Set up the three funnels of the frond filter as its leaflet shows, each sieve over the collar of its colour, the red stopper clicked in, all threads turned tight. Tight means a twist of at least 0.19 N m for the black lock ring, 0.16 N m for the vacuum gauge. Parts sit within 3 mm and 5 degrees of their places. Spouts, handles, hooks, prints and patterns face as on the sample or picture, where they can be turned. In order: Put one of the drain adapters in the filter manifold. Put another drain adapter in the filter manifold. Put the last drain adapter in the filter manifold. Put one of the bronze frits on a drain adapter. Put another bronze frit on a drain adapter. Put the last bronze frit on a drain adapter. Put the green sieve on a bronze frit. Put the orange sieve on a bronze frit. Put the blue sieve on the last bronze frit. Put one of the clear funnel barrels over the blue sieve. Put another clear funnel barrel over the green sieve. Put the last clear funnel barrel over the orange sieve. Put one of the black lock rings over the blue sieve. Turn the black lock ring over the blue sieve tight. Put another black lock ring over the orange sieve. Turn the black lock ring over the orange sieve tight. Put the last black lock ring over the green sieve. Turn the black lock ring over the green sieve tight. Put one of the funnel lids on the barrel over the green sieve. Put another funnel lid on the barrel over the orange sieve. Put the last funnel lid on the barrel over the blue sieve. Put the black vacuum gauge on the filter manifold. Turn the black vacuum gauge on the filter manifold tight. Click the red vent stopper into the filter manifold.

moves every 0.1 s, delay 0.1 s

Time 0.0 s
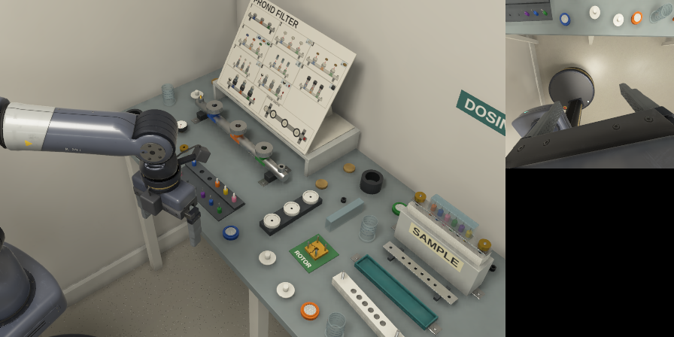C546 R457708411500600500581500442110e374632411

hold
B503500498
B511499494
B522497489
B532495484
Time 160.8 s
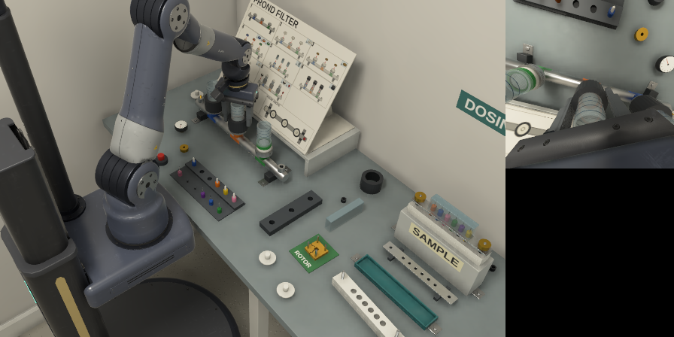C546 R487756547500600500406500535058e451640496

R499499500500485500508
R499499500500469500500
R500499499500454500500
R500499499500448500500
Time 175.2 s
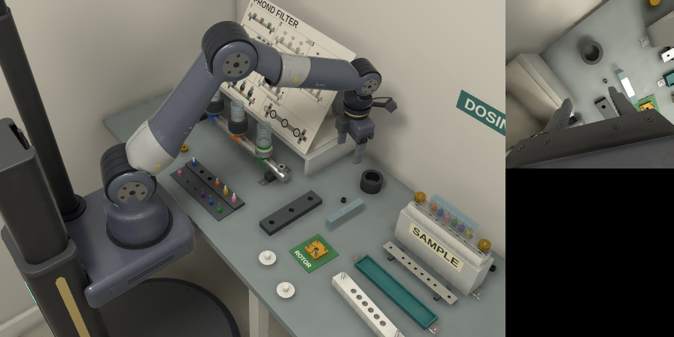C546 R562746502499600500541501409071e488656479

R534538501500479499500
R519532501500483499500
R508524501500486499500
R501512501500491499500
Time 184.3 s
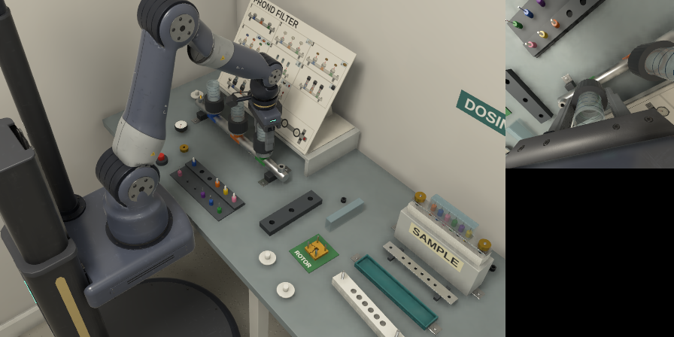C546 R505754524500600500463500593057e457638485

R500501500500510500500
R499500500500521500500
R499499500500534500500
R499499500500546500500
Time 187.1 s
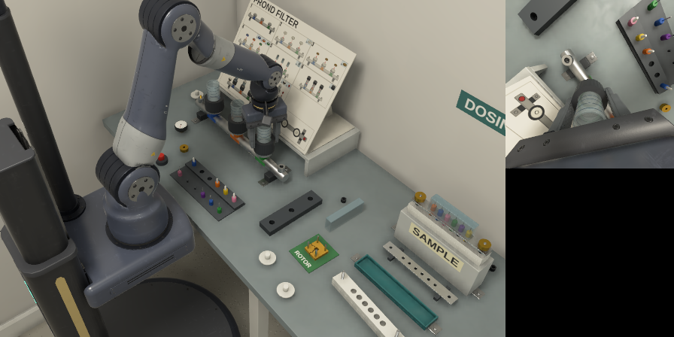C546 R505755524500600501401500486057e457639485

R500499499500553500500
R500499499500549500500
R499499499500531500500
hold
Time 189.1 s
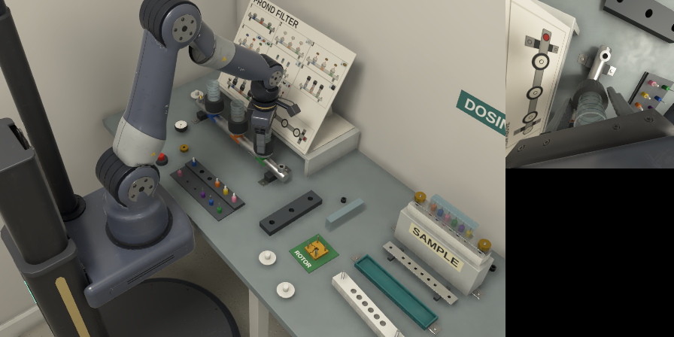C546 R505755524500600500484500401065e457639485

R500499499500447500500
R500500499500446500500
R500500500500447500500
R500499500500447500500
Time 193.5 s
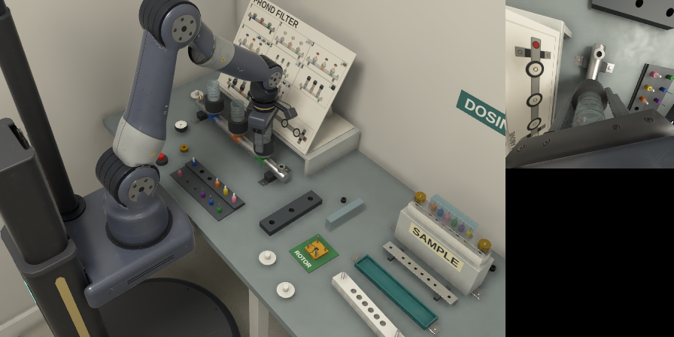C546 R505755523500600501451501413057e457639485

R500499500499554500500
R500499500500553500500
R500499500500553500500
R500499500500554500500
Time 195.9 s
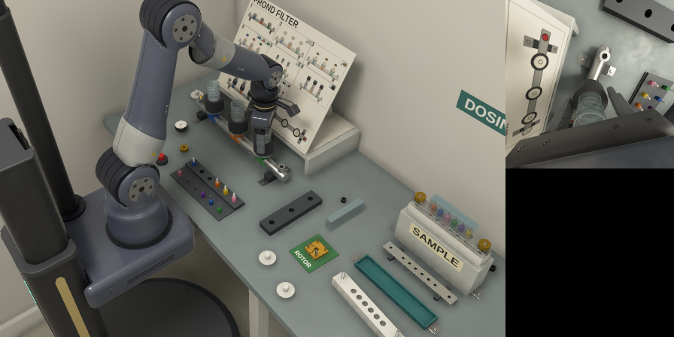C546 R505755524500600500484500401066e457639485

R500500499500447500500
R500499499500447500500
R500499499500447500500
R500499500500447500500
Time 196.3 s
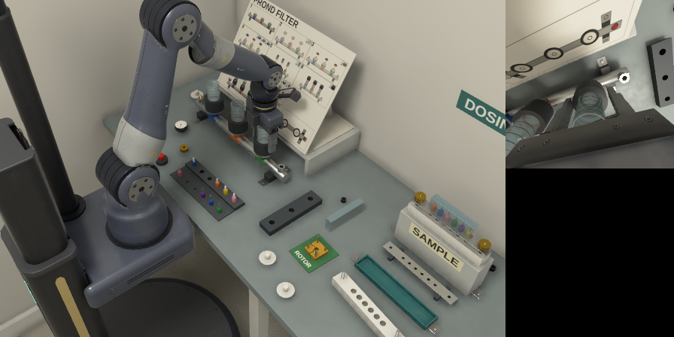C546 R505755524500600500568500427066e457639485

R499500499500447500500
R499500499500446500500
R500500499500446501500
R500499500500447501500
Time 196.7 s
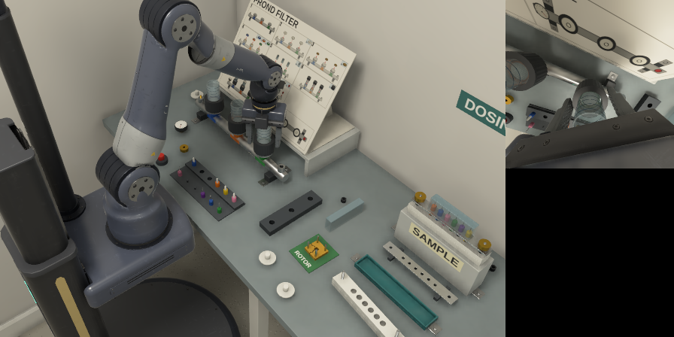C546 R505755524500600500599500489066e457639485

R500499500500447500500
R500499499500446500500
R500500499500446500500
R500500499500446500500
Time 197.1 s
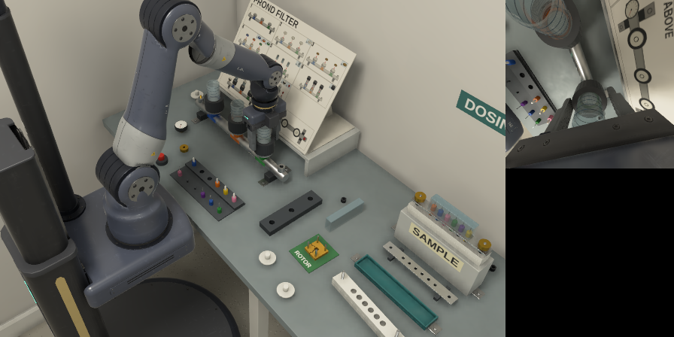C546 R505755524500600500571500571066e457639485

R499500499500445500500
R500499499500446500500
R500499500500447500500
R500499500500450501500
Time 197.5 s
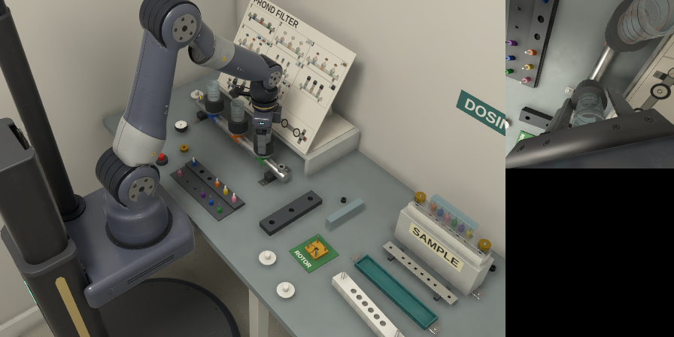C546 R505755524500600500507500600066e457639485

R500500499500469501500
R500500499501489500500
hold
hold
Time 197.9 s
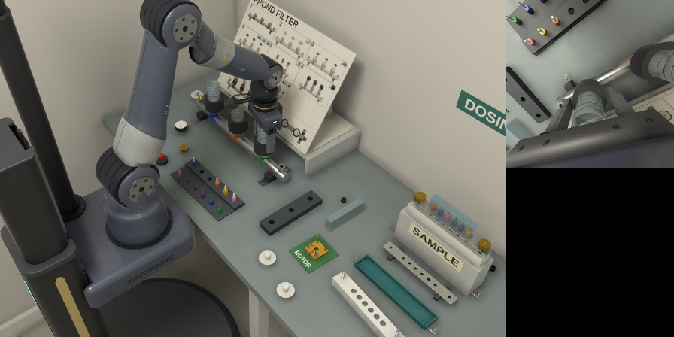C546 R505755524500600500460500592066e457639485

R500500499500503500483
R500500499500509500500
R500499499500527500500
R499499500500545500500
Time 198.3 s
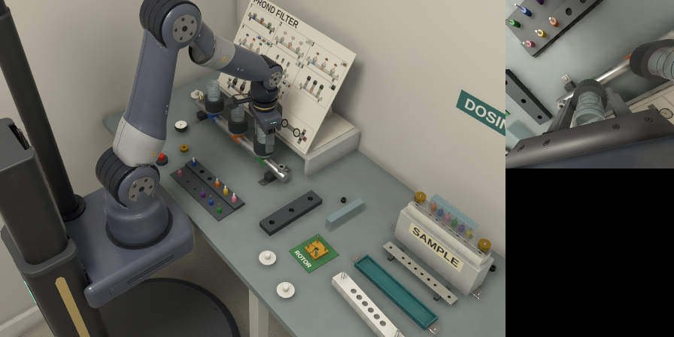C546 R505755523500600500465500594058e457639485

R499499500500552500500
R499499500500554500500
R499499500500554500500
R499499500500555500500
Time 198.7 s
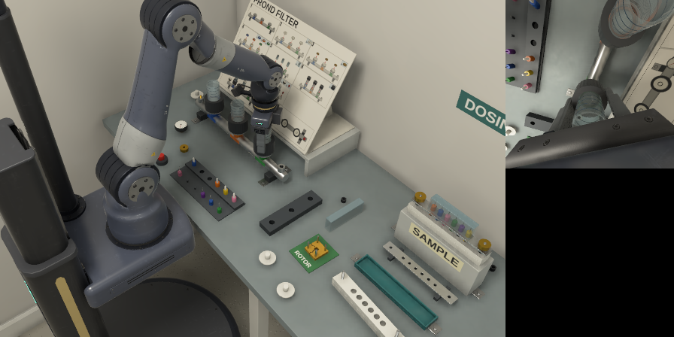C546 R505755523500600500537500593058e457639485

R499499500500554500500
R499499500500554500500
R500499500500554500500
R500499500499554500500
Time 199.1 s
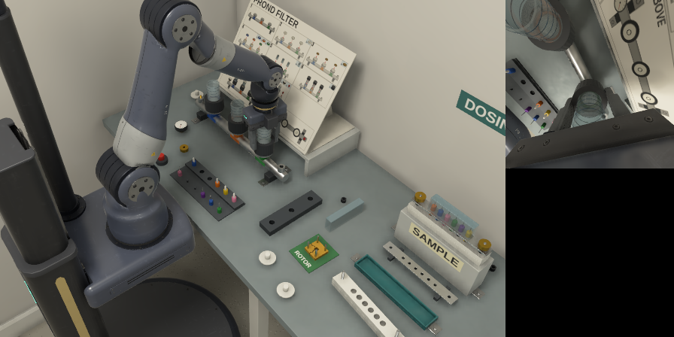C546 R505755523500600501593500536058e457639485

R500499500499554500500
R500499500500554500500
R500499501500554500500
R500499500500555499500
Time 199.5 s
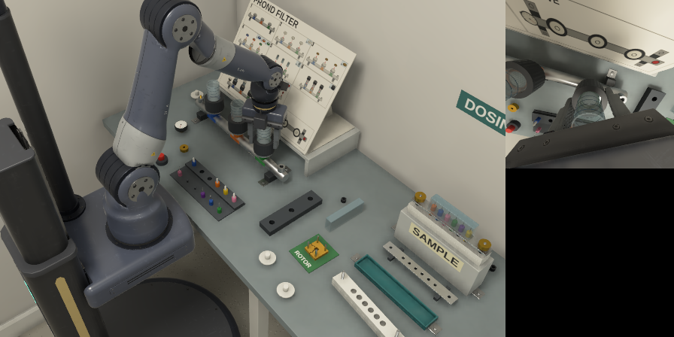C546 R505755523500600500591500458058e457639485

R500499500500555499500
R500499500500554499500
R500499500500555499500
R500499500499555499500
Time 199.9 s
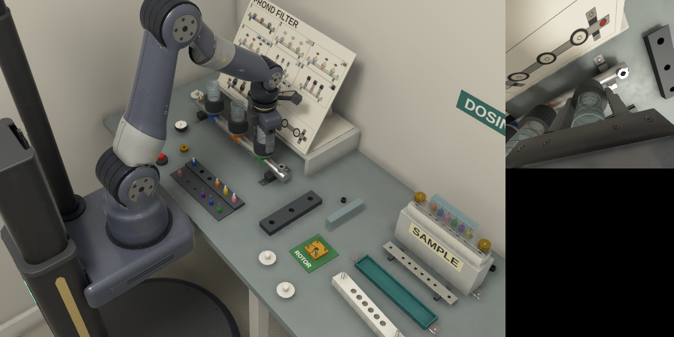C546 R505756523499600500532501405058e457639485

R500499500499554499500
R500499500499554499500
R500499500499555500500
R500499500499555500500
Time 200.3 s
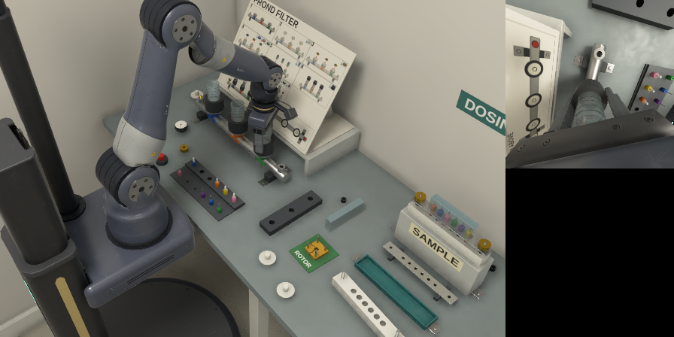C546 R505756524500600501443500418058e457639485

R500499500499554500500
R500499500500554500500
R500499499500553500500
R500499499500555500500
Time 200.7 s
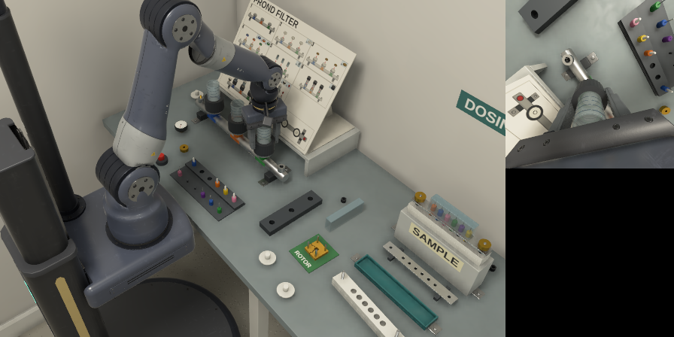C546 R505756524500600500403500475058e457639485

R500499499500554500500
R500499500500551500500
R499499500500532500500
R499499500500511500500
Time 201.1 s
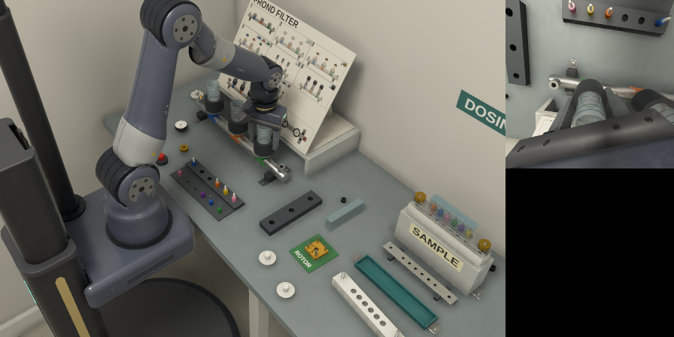C546 R505756524500600500415500552058e458639485

hold
hold
R499499499500494500510
R499499499500486500508
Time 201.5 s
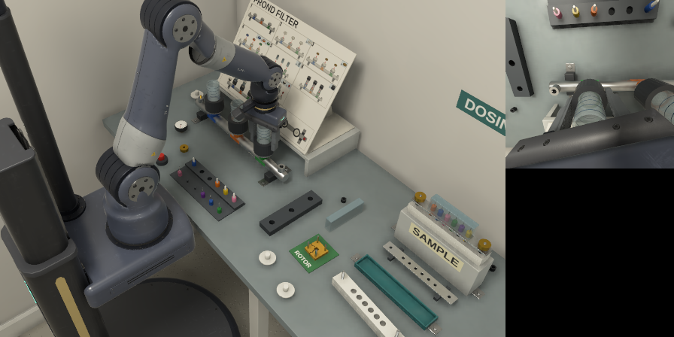C546 R505756524500600500420500559058e457639485

R500499500500472500500
R500499500500459500500
R500499499500454500500
R499500499500453500500
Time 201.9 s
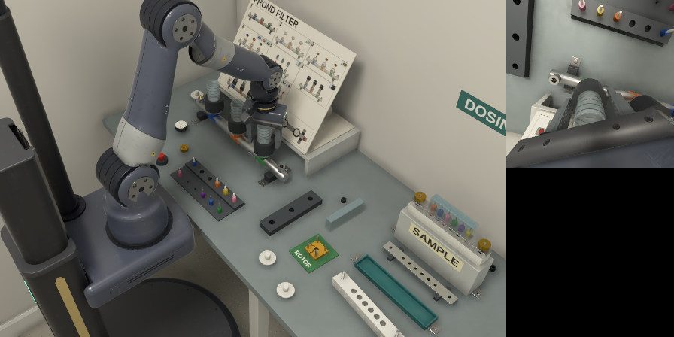C546 R505756524500600500403500524066e457639485

R500500499500452501500
R500500499500452501500
R500499499500452500500
R499499499500452500500
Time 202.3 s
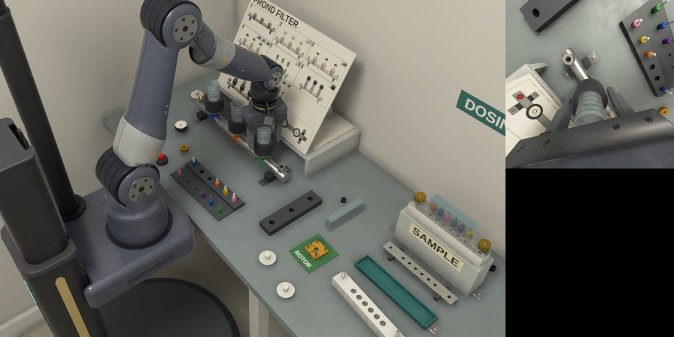C546 R505756524499600500411500455066e458639485

R500499500500452500500
R500500500500452500500
R500500499500452500500
R500500499500452500500
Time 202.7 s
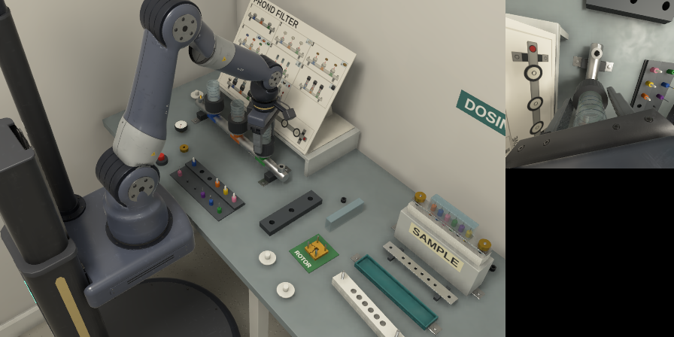C546 R505756524500600500471500404066e457639486

R500499499500452500500
R499499499500456501500
R499500499500473501500
R500500500500491500500
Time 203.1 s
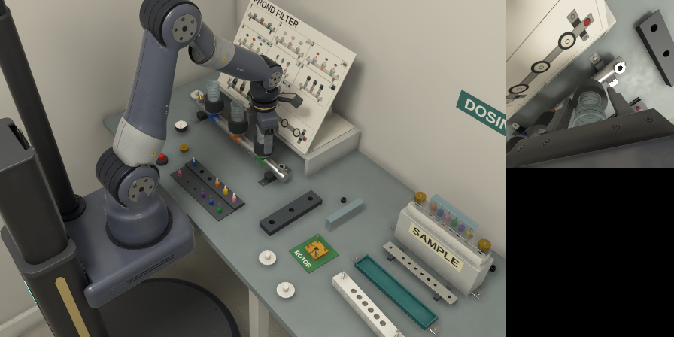C546 R505755524500600500536500407066e458639485

hold
R500499499
R500499499500501500484
R500500499500503500500
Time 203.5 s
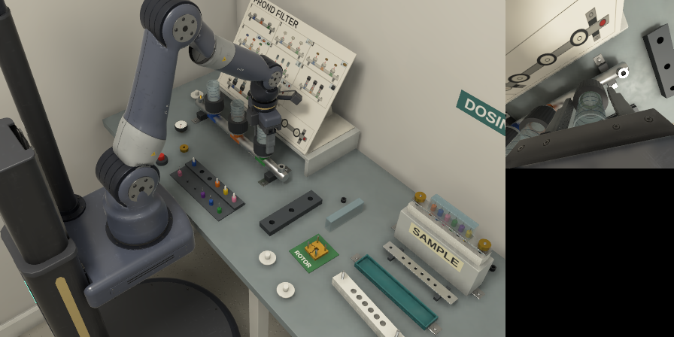C546 R505756524500600500539500408066e457639485

R500500499500509500500
R499500500500526500500
R499500500500543500500
R499500500500551500500
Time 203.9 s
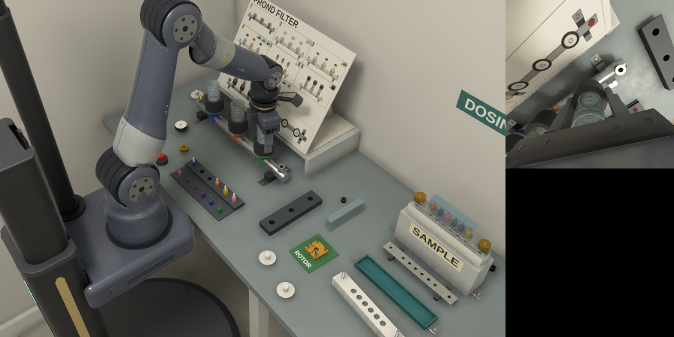C546 R505755523500600500522500402057e458639485

R499500500500551499500
R499500500500553499500
R499500500500552499500
R499500500500553499500
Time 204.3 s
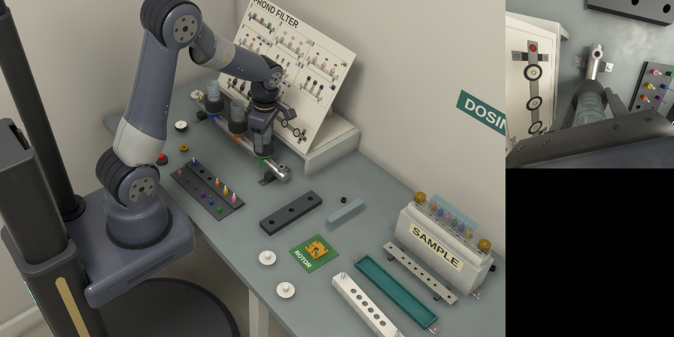C546 R505756523499600500447500415057e458639485

R500500500500551499500
R500500500500542499500
R500500500500532499500
R500500500500518499500
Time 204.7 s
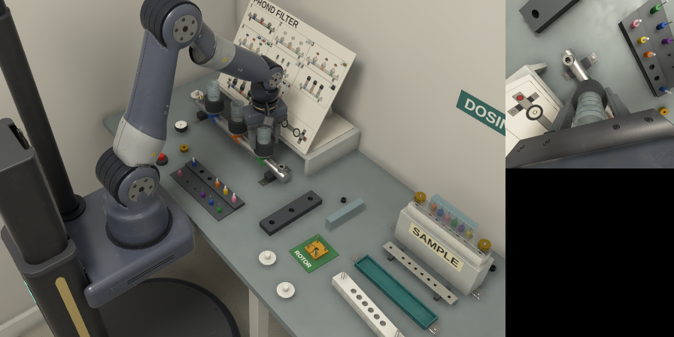C546 R505756523499600500405499470057e458639485

hold
R500500500500505500500
hold
hold
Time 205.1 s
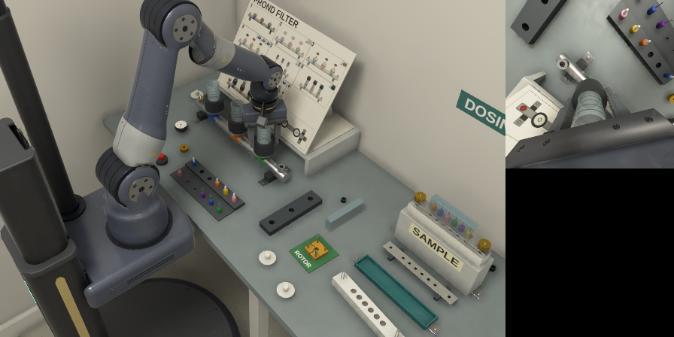C546 R505756524500600500402500482057e457639486

R500500499500504500510
hold
hold
hold
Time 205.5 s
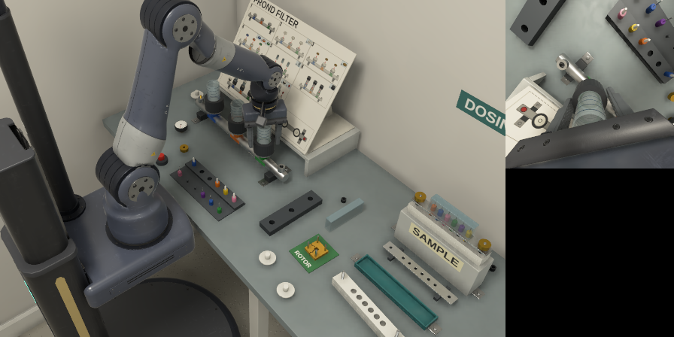C546 R505756524500600500401500485067e458639486

R500498499
R500492500
R500486498500499500500
R500479491500496500500
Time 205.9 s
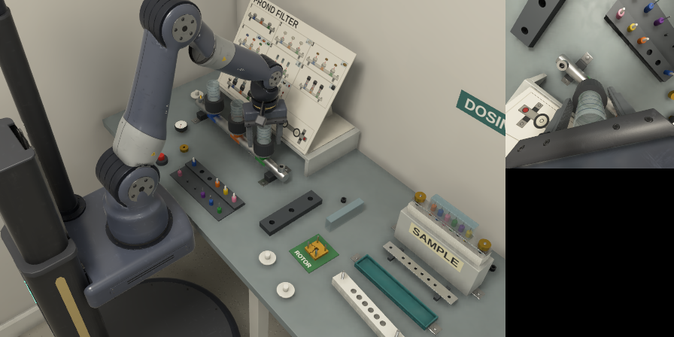C546 R505754524500600500401500486067e456638484

R502475481500492500500
R504482464500486500500
R505493449500480500500
R506501442500476500500
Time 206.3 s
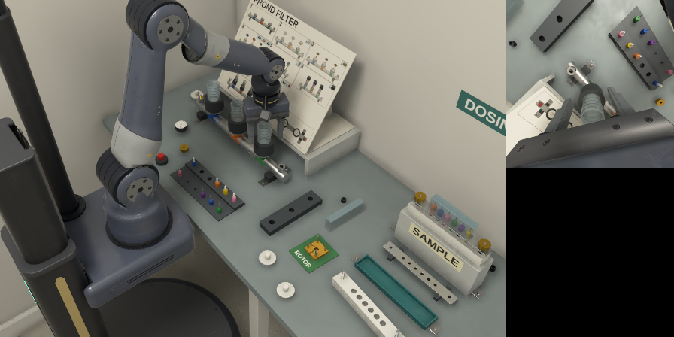C546 R506746515500600500404500474067e451635478

R506505442500473500500
R506507442500470500500
R506508441499467500500
R506509441499465500500
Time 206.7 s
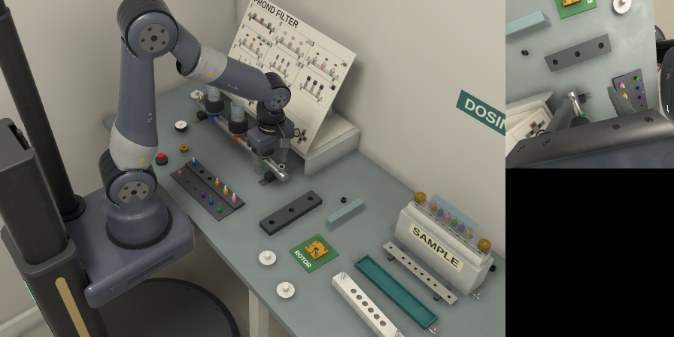C546 R509747490500600501422501438067e449633469

R507509441499463500500
R507509441499463500500
R506509442499463500500
R506510442500463500500
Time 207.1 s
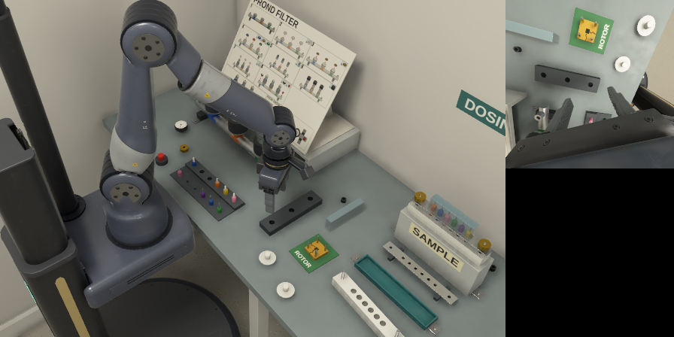C546 R511751464500600501466501406067e451633462

R507511441500464500500
R508513440499466500500
R507515442499468500500
R506517449499472500500
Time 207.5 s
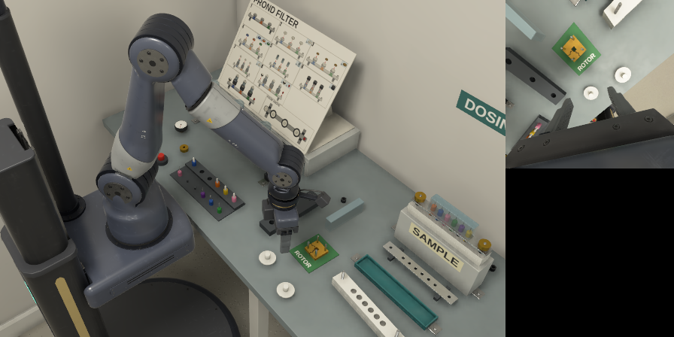C546 R513756438500600501518501402067e458636452

R505520457499475500500
R503519472499480500500
R501515486499484500500
R501508496499491499500
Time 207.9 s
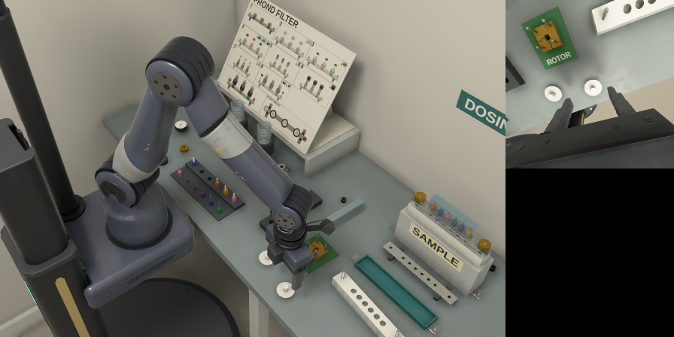C546 R515765420499600501555501417067e467642442

hold
R500500500500499500500
hold
hold
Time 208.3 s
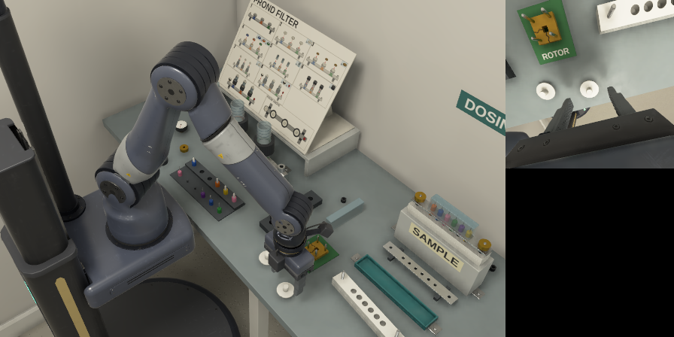C546 R515766419500600500560500420067e467642441

hold
hold
R500499501
hold
R499500501
R499500501
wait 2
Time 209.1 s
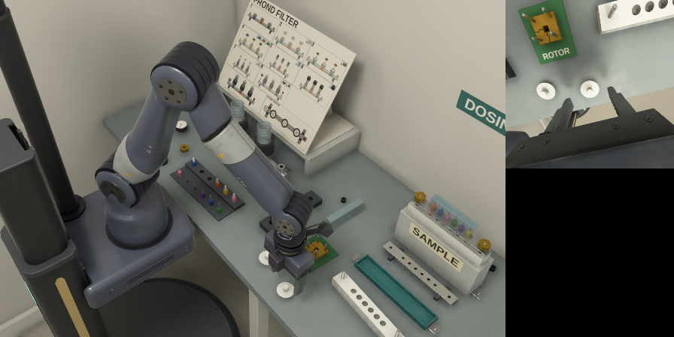C546 R515766419500600500560500420067e467642442

R500506500500500500462
R499513500
R499517500
R499516500
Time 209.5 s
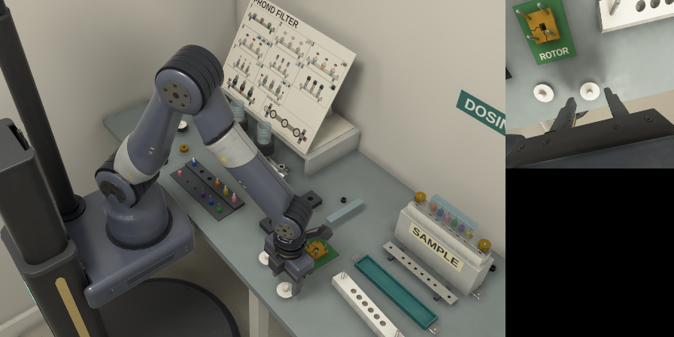C546 R515770419500600501560501420050e469643441

R499512500
R500506500
R500503501
hold
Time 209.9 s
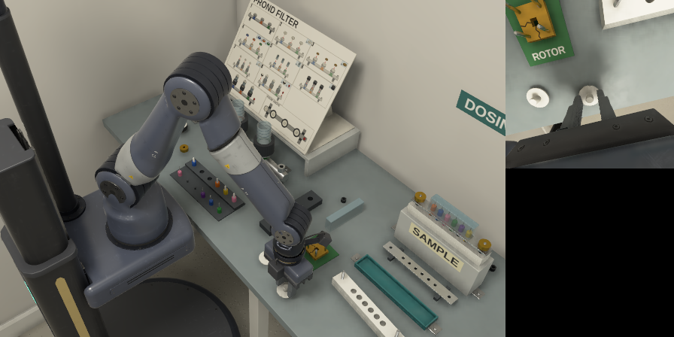C546 R515774419500600500560501420029e473645439

hold
hold
R499499500500500500480
hold
hold
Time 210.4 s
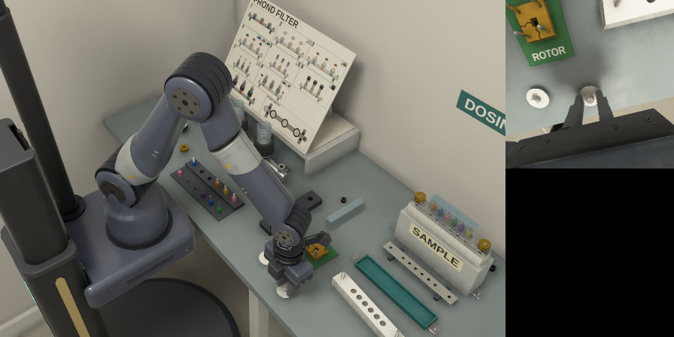C546 R515774419500600500560501420021e473646439

R500500500
hold
hold
R500496500
R500490500
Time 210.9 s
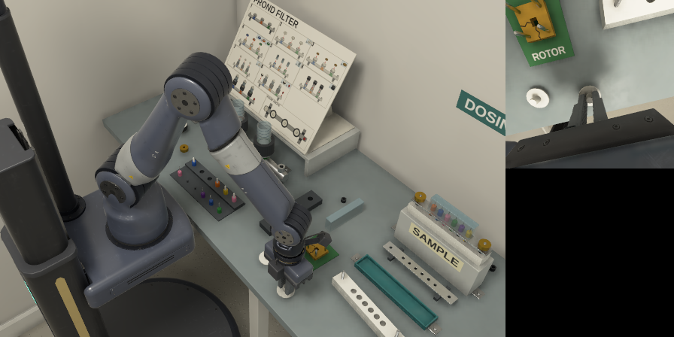C546 R515774419500600500560501420013e473646439

R499479505
R498466513
R497460526
R495462538
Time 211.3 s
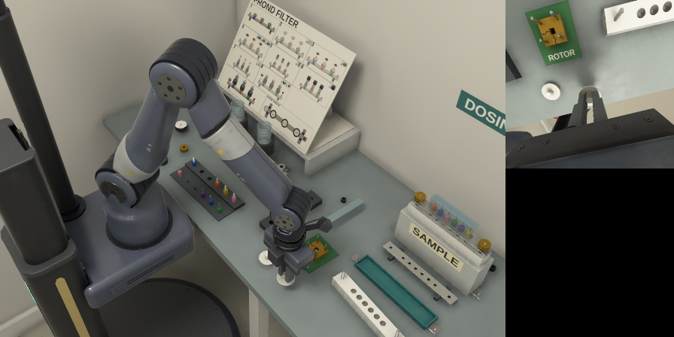C546 R515761425500600500560500420013e463639446

R495467548500501500500
R494472552
R494477556500500500500
R494481557
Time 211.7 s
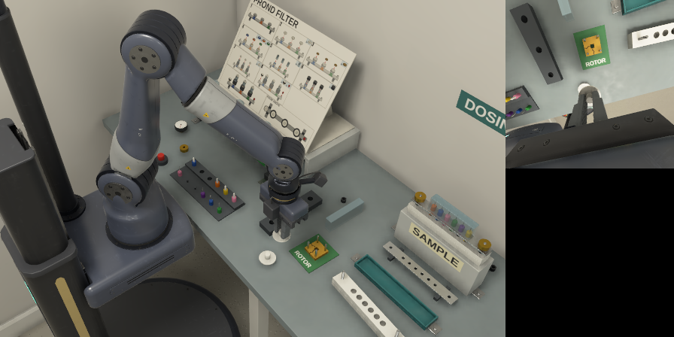C546 R513749444500600499560499420013e453634455

R493483558
R493483558
R494483559
R495484559
